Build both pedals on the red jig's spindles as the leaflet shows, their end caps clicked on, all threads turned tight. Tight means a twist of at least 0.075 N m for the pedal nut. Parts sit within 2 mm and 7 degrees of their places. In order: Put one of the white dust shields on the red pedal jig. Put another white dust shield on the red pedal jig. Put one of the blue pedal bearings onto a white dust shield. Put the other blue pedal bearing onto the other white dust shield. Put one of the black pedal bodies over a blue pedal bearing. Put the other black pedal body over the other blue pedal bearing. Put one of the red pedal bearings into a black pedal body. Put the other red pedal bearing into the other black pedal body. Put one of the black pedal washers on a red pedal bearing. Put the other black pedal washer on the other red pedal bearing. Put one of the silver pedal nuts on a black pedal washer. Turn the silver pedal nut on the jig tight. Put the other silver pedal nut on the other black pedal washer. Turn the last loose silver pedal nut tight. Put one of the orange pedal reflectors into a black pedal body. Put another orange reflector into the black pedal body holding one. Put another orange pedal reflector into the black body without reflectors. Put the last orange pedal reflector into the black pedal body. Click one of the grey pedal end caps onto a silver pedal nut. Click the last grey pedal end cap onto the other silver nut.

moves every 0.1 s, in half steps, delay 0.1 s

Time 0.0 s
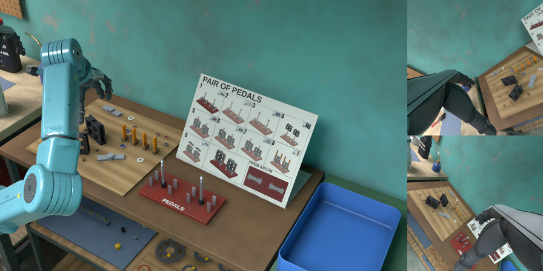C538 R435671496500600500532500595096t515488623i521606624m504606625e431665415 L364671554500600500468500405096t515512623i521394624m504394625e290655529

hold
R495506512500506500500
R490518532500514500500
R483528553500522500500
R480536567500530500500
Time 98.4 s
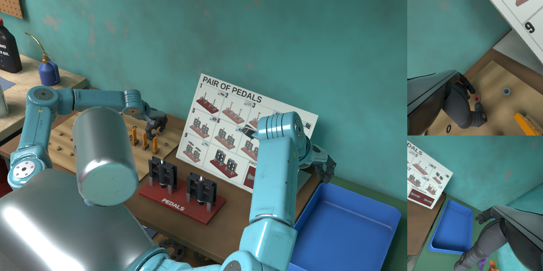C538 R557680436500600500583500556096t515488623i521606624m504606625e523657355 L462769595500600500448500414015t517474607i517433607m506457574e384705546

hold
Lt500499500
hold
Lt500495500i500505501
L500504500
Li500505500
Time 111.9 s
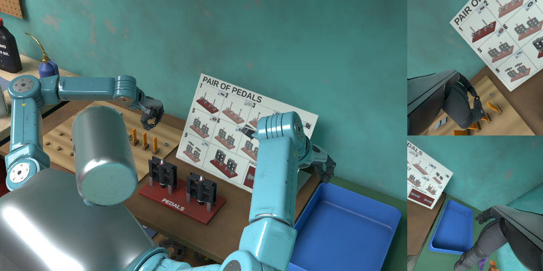C538 R557680436500600500583500556096t515488623i521606624m504606625e523657355 L466740566500600500449500414003t518467606i519441608m507456564e380690542

L557494407e566470500
L557492407
L557494405
L557494407
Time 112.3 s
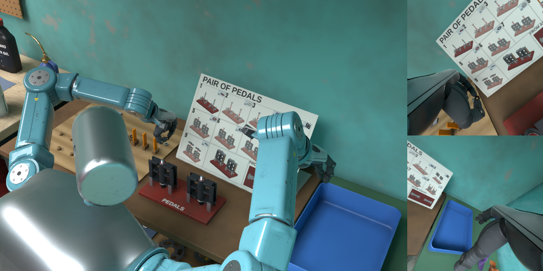C538 R557680436500600500583500556096t515488623i521606624m504606625e523657355 L478739546500600500449500414003t518467606i519441608m507456564e395684542

L557494407e587472481
L557494407e590470473
L557494407e592472465
L555494409e588480463
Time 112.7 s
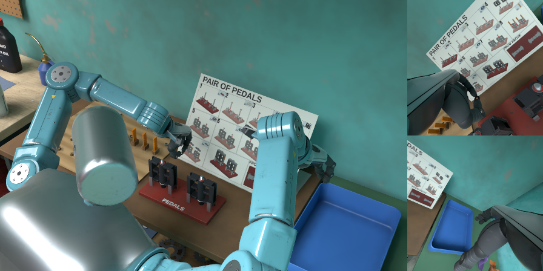C538 R557680436500600500583500556096t515488623i521606624m504606625e523657355 L490738527500600500449500414003t518467606i519441608m507456564e414678537

L546494424e572486466
L533496446e552488471
L518498471e527494483
hold
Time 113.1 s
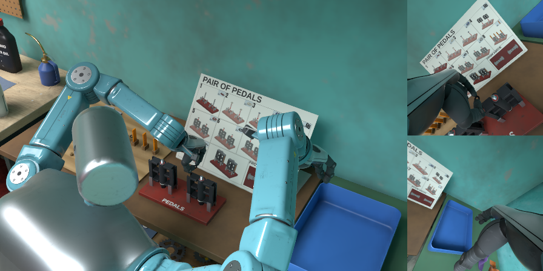C538 R557680436500600500583500556096t515488623i521606624m504606625e523657355 L499737513500600500449500414003t518467606i519441608m507456564e425676531

hold
hold
hold
hold
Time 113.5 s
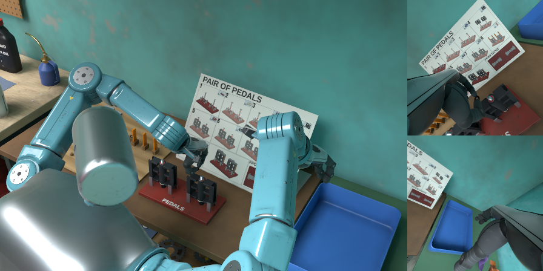C538 R557680436500600500583500556096t515488623i521606624m504606625e523657355 L499736512500600500449500414003t518467606i519441608m507456564e425676531

hold
L511500489502500500500
L519502477
L521506477502500502500
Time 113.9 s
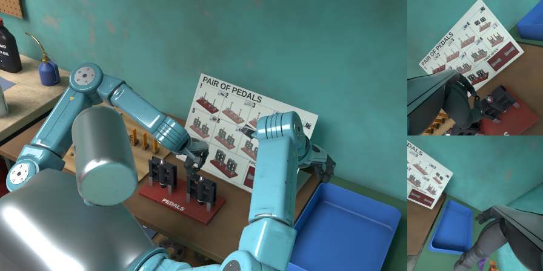C538 R557680436500600500583500556096t515488623i521606624m504606625e523657355 L501737510500600501449501414003t518467606i519441608m507456564e428676529

L515510483
L506512492
L502512498
L500514500
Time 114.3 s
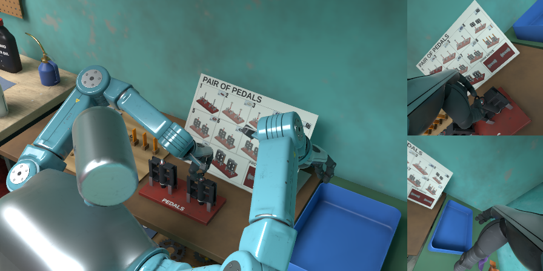C538 R557680436500600500583500556096t515488623i521606624m504606625e523657355 L503739508499600501449501414003t518467606i519441608m507456564e431677528

L500514500
L500516500
L500514500
L500510500
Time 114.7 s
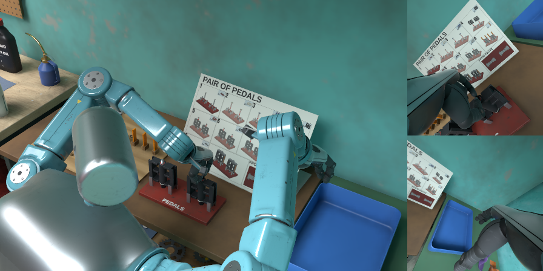C538 R557680436500600500583500556096t515488623i521606624m504606625e523657355 L503742508499600501449501414003t518467606i519441608m507456564e432678528

hold
Lt499498499
hold
hold
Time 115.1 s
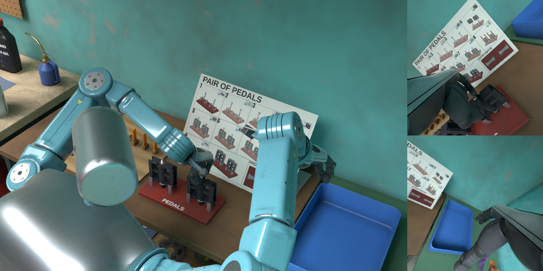C538 R557680436500600500583500556096t515488623i521606624m504606625e523657355 L503742508499600501449501414003t518467607i519442608m507456564e432678529

Lt500499499i500502499
Lt501500500i500499500
Lt501501500
L500494500t500502500i500498500
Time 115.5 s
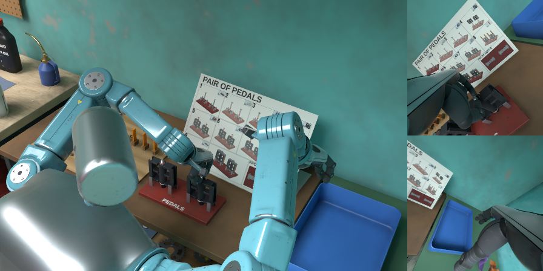C538 R557680436500600500583500556096t515488623i521606624m504606625e523657355 L503742508499600501449501414004t518467607i519441608m507456564e432678529

L500470500t500504500i500495500m500500502
L496448504500502500500t499507500i499492500m500501505
L480452527500512500500t500505500m500500506e451478515
L461470554500524500500m500500506
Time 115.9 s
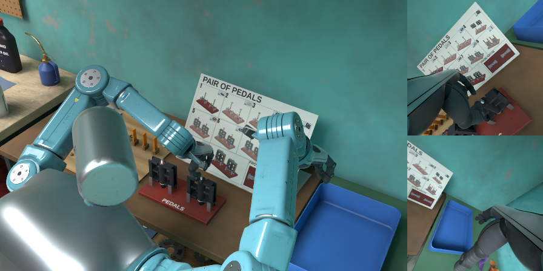C538 R558680436500600500583500556096t515488623i521606624m504606625e523657355 L501735510499600501446501416013t517473607i518434608m507457569e428675529

L448494573500534500500m500500505
L444510579500538500500
L443516581500538500500
L444516579500538500500t499500500e386544534
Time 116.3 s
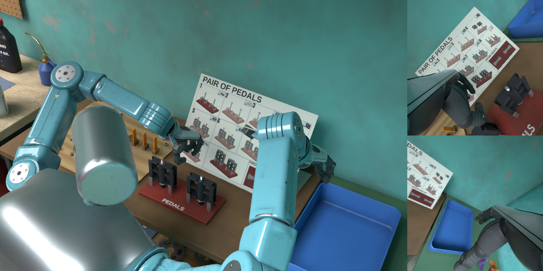C538 R558680436500600500583500556096t515488623i521606624m504606625e523657355 L490735526500600501426501433014t518474607i518433608m507457573e405682540

L444516579500538500500e395542520
L444518579500538502500m500500501
L443518581500536502500
L443518581500538500500
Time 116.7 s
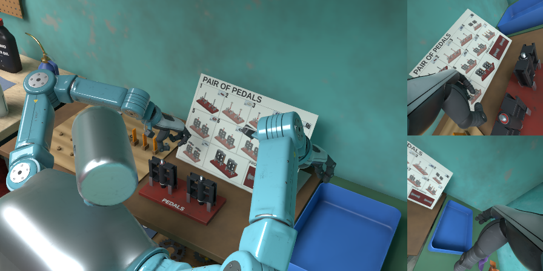C538 R557680436500600500583500556096t515488623i521606624m504606625e523657355 L478739542500600501411500455014t517474607i518433608m507457574e384691543

L443516581500538500500
L443516581500538500500
L443516581500538500500
L443516581500538500500e470522494
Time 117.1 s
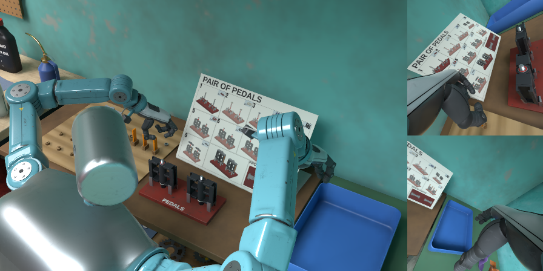C538 R557680436500600500583500556096t515488623i521606624m504606625e523657355 L466742559501600500402501481014t517474607i518433608m507457574e372700542

L444518579500538502500e486514497
L444516579502540502500
L444516579502540500500
L443518581500538500500
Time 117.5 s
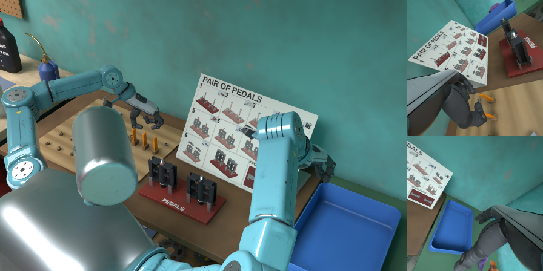C538 R557680436500600500583500556096t515488623i521606624m504606625e523657355 L454745575501600500400501508014t517474607i518433608m507457574e370703542

L445518581500538502500
L448520579502538502500
L452540567502532500500
L461560552502526502500
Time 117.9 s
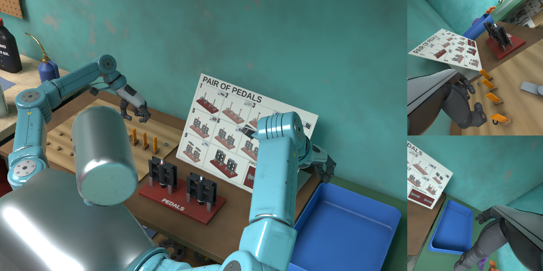C538 R558680436500600500583500556096t515488623i521606624m504606625e523657355 L443751591501600499406501533014t517474607i518433608m507457574e381707545

L478566531502516502500
L493558512
L500534502
L500512500
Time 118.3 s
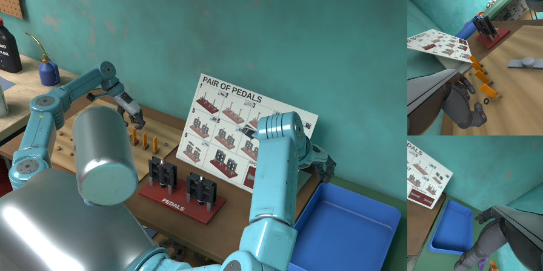C538 R557680436500600500583500556096t515488623i521606624m504606625e523657355 L440762595501600500408501540014t517474607i518433608m507457574e386712546

hold
hold
hold
L498520496e494500500
L498538492
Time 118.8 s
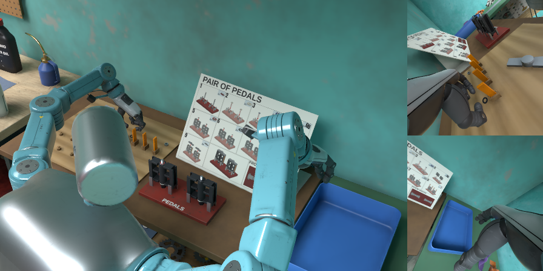C538 R557680436500600500583500556096t515488623i521606624m504606625e523657355 L440762595500600500408500540014t517474607i518433608m507457574e385712546

L498540492
L500532496
L500518500
hold
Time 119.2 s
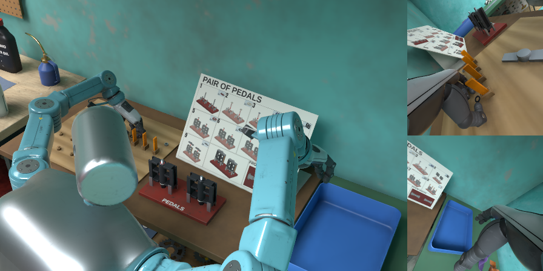C538 R557680436500600500583500556096t515488623i521606624m504606625e523657355 L440769594500600500408500540014t517474606i518433607m507457574e384714546

hold
Li499499501
hold
Lt501495500i500504501
hold
Li501505501
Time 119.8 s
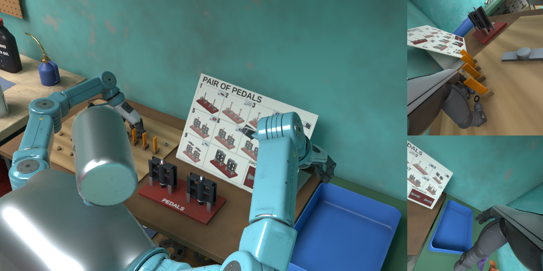C538 R557680436500600500583500556096t515488623i521606624m504606625e523657355 L440769593501600500408500540012t517472606i517434607m507457574e385714546

Li500505500
Lt500498500i501505500
Li500505500
Lt500497500
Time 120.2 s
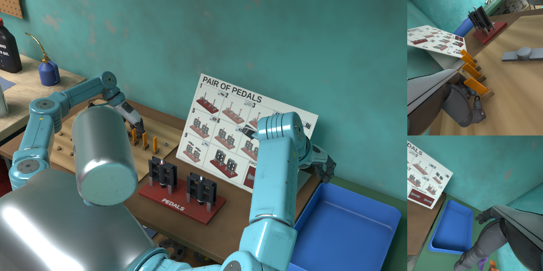C538 R557680436500600500583500556096t515488623i521606624m504606625e523657355 L440769594501600500408501540005t518468606i518440607m507457574e385714546

Lt500497500i500504501
Lt500501500i500500501
Lt500499499i500502499m500500498
Lt500498498i500503498m500500497
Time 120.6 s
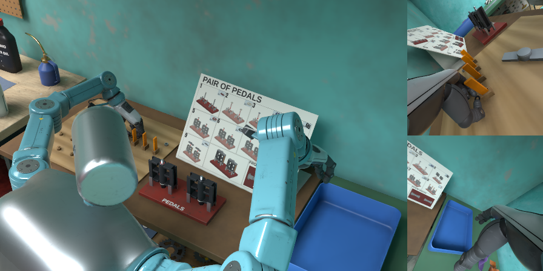C538 R557680436500600500583500556096t515488623i521606624m504606625e523657355 L440769594501600500408501540003t518468607i518442608m507457574e385714546

Lt500496498m500500497
Lm500500497
L498504500m500500497
L498492500m500500497
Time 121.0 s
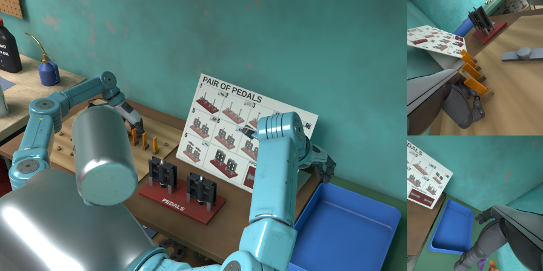C538 R557680436500600500583500556096t515488623i521606624m504606625e523657355 L440769594501600500408501540003t518467606i518441607m507457570e384714546

L498474500m500500497
L500440502t500498499m500500497
L502414498t500499500
L511400491500498500500m500499499
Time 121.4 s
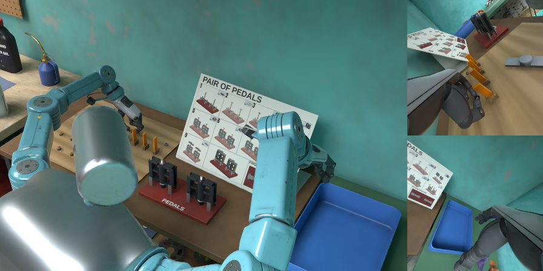C538 R557680436500600500583500556096t515488623i521606624m504606625e523657355 L440759594500600500408500540003t518467606i518441608m507457567e384710546

L521400481500494502500t500499499m500499501e494452496
L544418462500490500500i500502499
L567442442500484500500
L578464428498482500500
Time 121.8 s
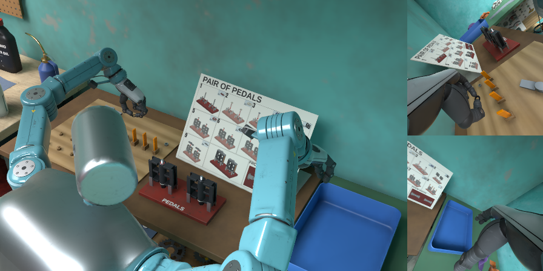C538 R557680436500600500583500556096t515488623i521606624m504606625e523657355 L449742586500600501406499533003t518467607i518442608m507456567e381703545

L578472422498482500500e490482495
L571478416500482498500e488480495
L561480407500482498500i501503499e484480493
L550480401498482498500t500497498i501504498m500500499
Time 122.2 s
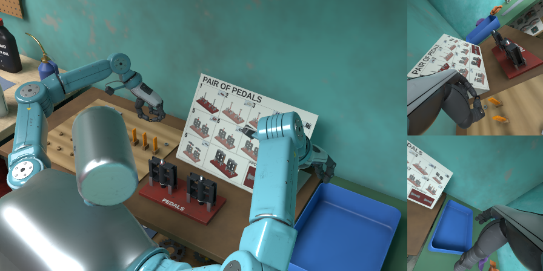C538 R558680436500600500583500556096t515488623i521606624m504606625e523657355 L464737569499600501402499521003t518467607i518442608m507456567e379699544

L540480396498484498500i501505498
L532484394498484500500m500500498
L530484392498484500500
L528484389498486500500m500500498e508470494
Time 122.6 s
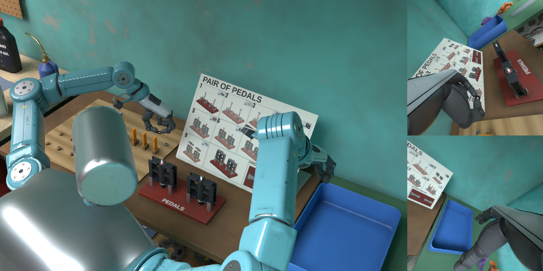C538 R557680436500600500583500556096t515488623i521606624m504606625e523657355 L471733547500600501400499509003t518467606i518442608m507456566e378695543

L526488397498486498500e514464493
L516514429e514482497
L508536464498496500500e506508504
L503532488e502510504
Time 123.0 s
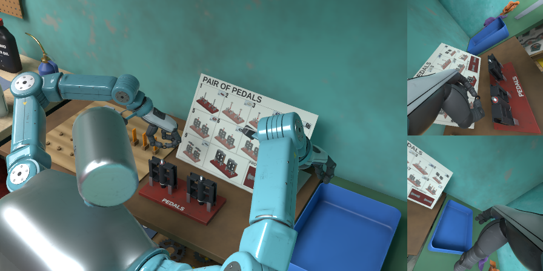C538 R558680436500600500583500556096t515488623i521606624m504606625e523657355 L475735531500600500400500502003t518467606i518442608m507456565e380691542

Lt500498499i501504498
Lm500500502
hold
Lm500500503
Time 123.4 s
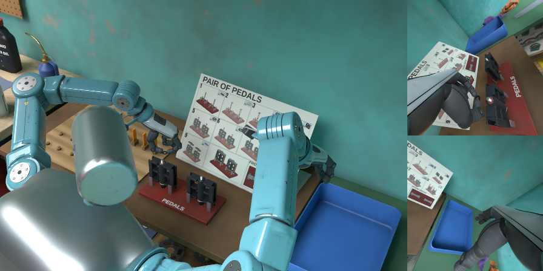C538 R558680436500600500583500556096t515488623i521606624m504606625e523657355 L475736531500600500400500502003t518467607i519442608m507456566e380691542

hold
hold
L493502486502498498500
L484504471502498494500
L485510473502500496500
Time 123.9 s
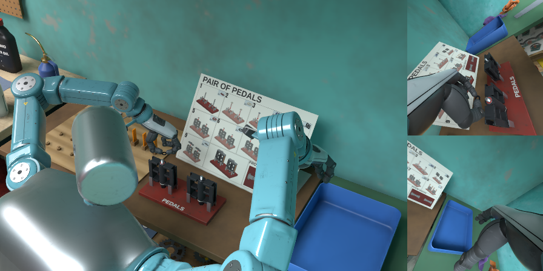C538 R558680436500600500583500556096t515488623i521606624m504606625e523657355 L474737528502600501400502501003t518467607i519442608m507456568e378692542

L495514488
L500518498
L500518500
L498518500
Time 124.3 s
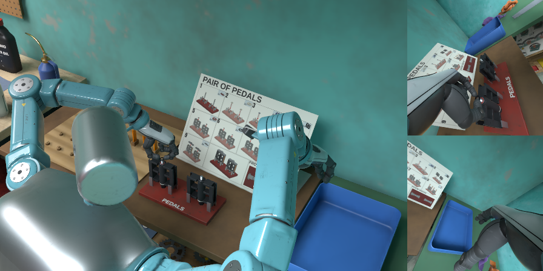C538 R558680436500600500583500556096t515488623i521606624m504606625e523657355 L473740527502600501400502502003t518467607i519442608m507456568e377693542

L498518500
L500512500
hold
Lt500499499
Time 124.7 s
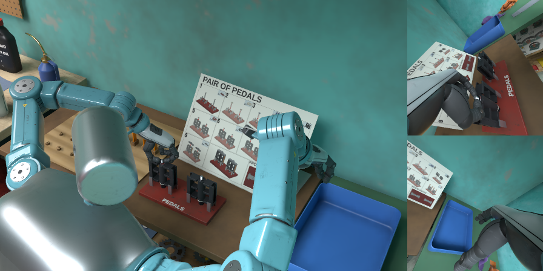C538 R557680436500600500583500556096t515488623i521606624m504606625e523657355 L473742526502600501400502502003t518467607i519442608m507456568e377694542

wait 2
Lt500499500i500502499
Lt499500500i500501500
Lt500501500i500499500
L498496500t500502500i500498500
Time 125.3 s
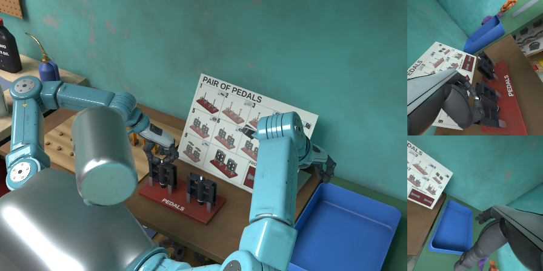C538 R558680436500600500583500556096t515488623i521606624m504606625e523657355 L473742526502600501400502502003t517467607i519442608m507456568e377694542

L498470500t500503500i500497500
L500446504500498498500t500504500i500496500
L505452518500486498500t500506500i499492500m500500503
L508476535500474500500t500504500m500501504
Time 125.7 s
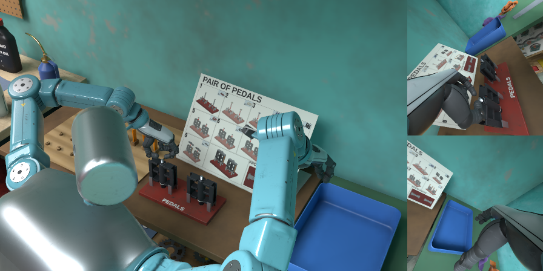C538 R557680436500600500583500556096t515488623i521606624m504606625e523657355 L473735527503600501400503500009t517471607i519438608m507456568e377692542

L509500547500466502500m499501505e506488498
L509516549500462500500e508490498
L509522551500462500500m500500502
L509520551500462500500m500500501
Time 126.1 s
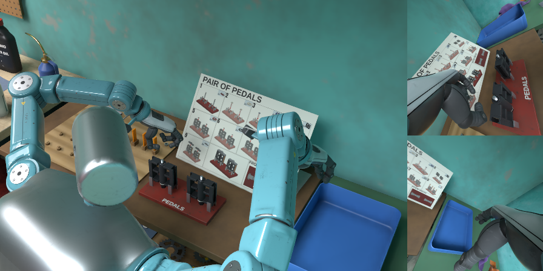C538 R558680436500600500583500556096t515488623i521606624m504606625e523657355 L475736537502600501403502475014t517474607i518432608m506457573e379690542

L509522551500462500500m500500501
L511522549500462500500
L509522549500462500500
L505522546500462500500
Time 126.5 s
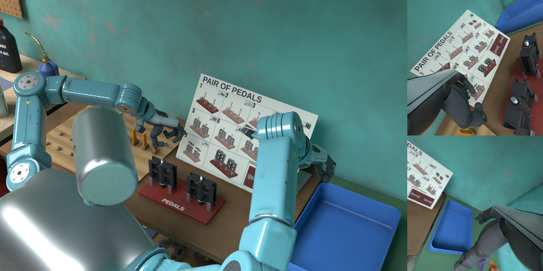C538 R557680436500600500583500556096t515488623i521606624m504606625e523657355 L477740547502600501414502450015t517474607i518432608m506457574e383691543

L504522544500462500500
L504522542500462500500e526494501
L502522540500462500500
L500520540502460500500
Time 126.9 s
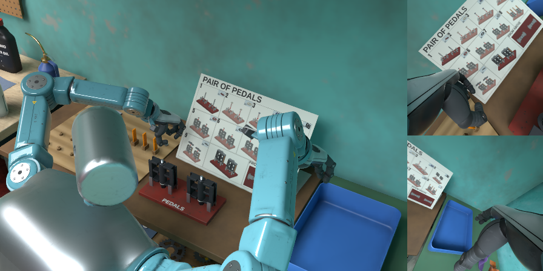C538 R557680436500600500583500556096t515488623i521606624m504606625e523657355 L478745556501600501431501428015t517474607i518432608m506457574e387690543

L496522538502460500500
L496522536500462500500
L494522532500462500500
L492522530500462500500
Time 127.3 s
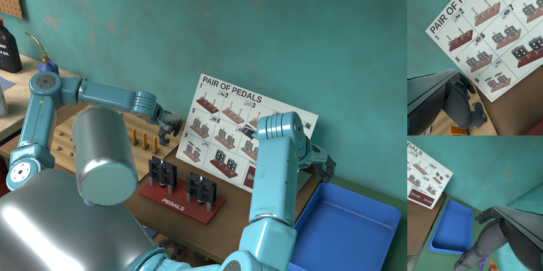C538 R557680436500600500583500556096t515488623i521606624m504606625e523657355 L477749564501600501454501411015t517474607i518432608m506457574e392691544

L490524528500462500500
L488522527500462500500e522504501
L486522527500462500500e524498499
L487522525500462500500e522500499
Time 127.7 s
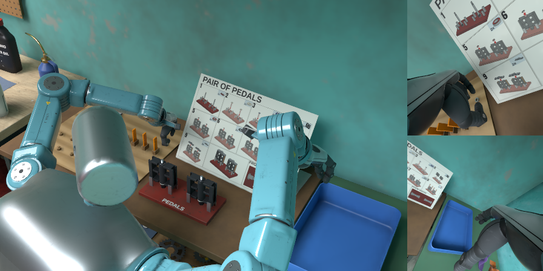C538 R557680436500600500583500556096t515488623i521606624m504606625e523657355 L475754570501600501480501402015t517474607i518432608m506457574e397692544

L487522523500462502500e524510501
L487522523500462502500e524512501
L487522523500462500500e522512501
L485520523500464500500e524508499
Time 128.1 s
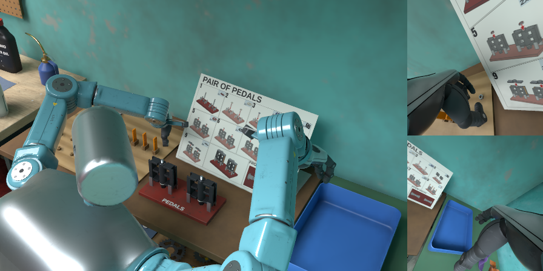C538 R558680436500600500583500556096t515488623i521606624m504606625e523657355 L472759575500600500508500400015t517474607i518432608m506457574e402695545

L489518519500470500500
L491512516500478500500
L496508508500488500500
hold
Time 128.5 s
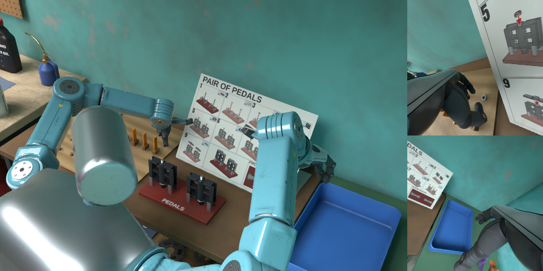C538 R557680436500600500583500556096t515488623i521606624m504606625e523657355 L469762579500600500527500404015t517474607i518432608m506457574e406696545

hold
hold
hold
L502502502500506500500
L502504502500514500500
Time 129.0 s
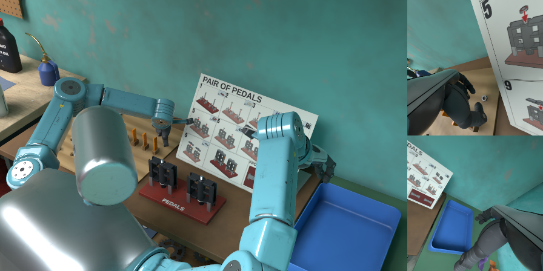C538 R557680436500600500583500556096t515488623i521606624m504606625e523657355 L470762579500600500527500404015t517474607i518432608m506457574e405696545

L502506502500518500500
L502508502500518500500
L502508502500518500500
L502506502500518500500
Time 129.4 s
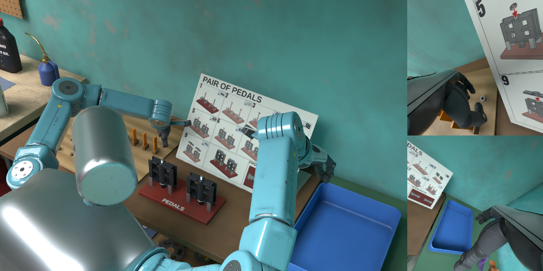C538 R557680436500600500583500556096t515488623i521606624m504606625e523657355 L470763579500600500515500401015t517474607i518432608m506457574e403697545

L502506502500518500500
L502506504500516500500
L502506504500516500500
L502506502500518500500
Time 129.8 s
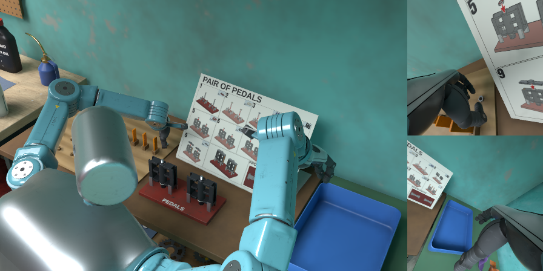C538 R557680436500600500583500556096t515488623i521606624m504606625e523657355 L470765580500600500503500400015t517474607i518432608m506457574e400698546

L502506502500518500500
L502506502500518500500
L502508502500516500500
L502512502500514500500
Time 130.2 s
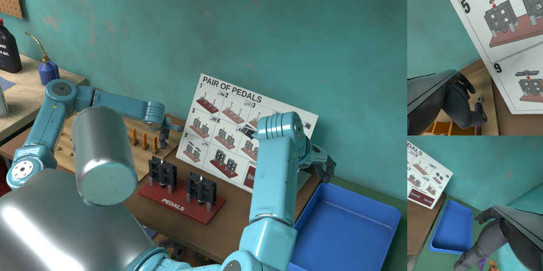C538 R557680436500600500583500556096t515488623i521606624m504606625e523657355 L471766581500600500490500401015t517474607i518432608m506457574e397699546

L502520502500510498500
L500522502e498506502
L500516500e504500500
hold
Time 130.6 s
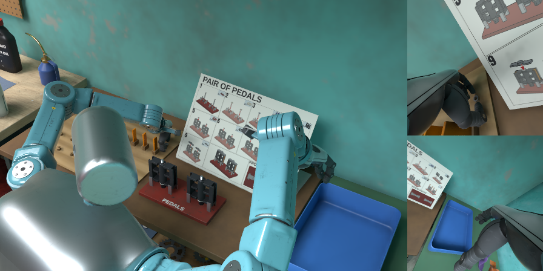C538 R557680436500600500583500556096t515488623i521606624m504606625e523657355 L471769581501600501484501401014t517474607i518433608m506457574e397700546

Li499500500
L500506500498500502500
hold
hold
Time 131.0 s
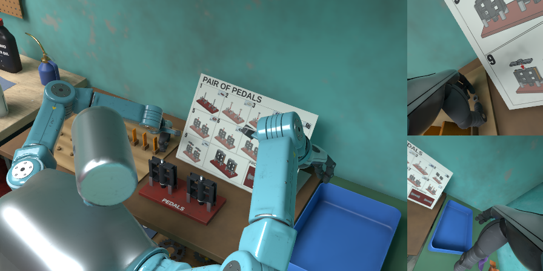C538 R557680436500600500583500556096t515488623i521606624m504606625e523657355 L471769581500600500484500401014t517474606i517433607m506457574e397700546

hold
Lt500495500i500504501
L500504500500500500500
Li500504501
Li501505500
